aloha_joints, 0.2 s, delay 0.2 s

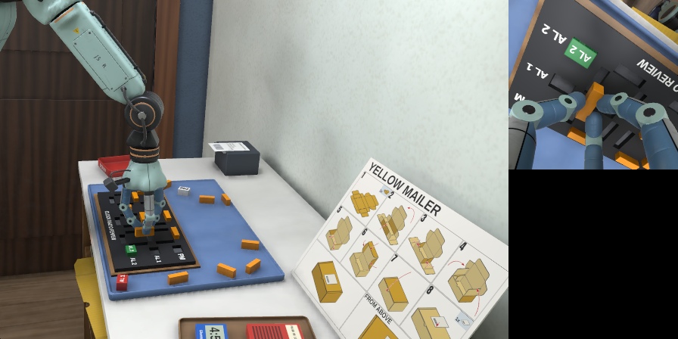R joints 6 11 118 -3 39 -108, 394 -57 917, 3 -5 -100, -25 97 -6, 12, tips 0 -17 147, 10 7 146, -11 7 146. Torso joints 227. Base. Camera 417 -1121 1463, 18 92 -35, 98 -15 10
[0.110, 0.200, 2.063, -0.049, 0.674, -1.890, 0.09, 0.000, -0.017, 0.147, 0.010, 0.007, 0.146, -0.011, 0.007, 0.146, 0.227, 0.000, 0.000, 0.000]

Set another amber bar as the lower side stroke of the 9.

[0.114, 0.212, 2.112, -0.068, 0.618, -1.825, 0.00, 0.000, -0.012, 0.144, 0.009, 0.002, 0.144, -0.011, 0.004, 0.145, 0.227, 0.000, 0.000, 0.000]
